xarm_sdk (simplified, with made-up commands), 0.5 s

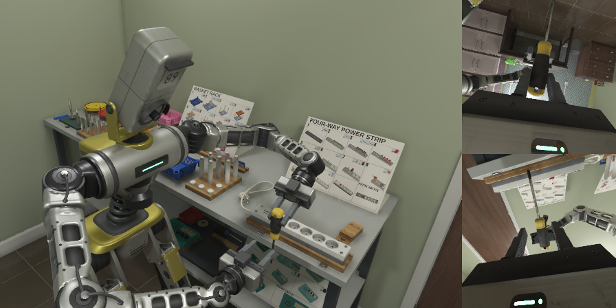R 429 104 141, 0 100 0, -100 0 -1, 50. L 429 174 208, -1 -86 -51, 100 -2 0, 32. Base. Camera 774 -537 793, -53 72 -45, 79 61 5
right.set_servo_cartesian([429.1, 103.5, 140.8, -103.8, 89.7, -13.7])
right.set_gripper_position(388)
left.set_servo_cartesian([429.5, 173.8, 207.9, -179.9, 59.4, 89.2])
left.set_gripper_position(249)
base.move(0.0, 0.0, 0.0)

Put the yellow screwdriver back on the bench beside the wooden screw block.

right.set_servo_cartesian([429.1, 103.6, 140.7, -98.2, 89.7, -8.1])
left.set_servo_cartesian([425.6, 296.2, 226.5, -180.5, 38.1, 66.2])
left.set_gripper_position(0)
base.move(0.1, 0.0, 0.0)
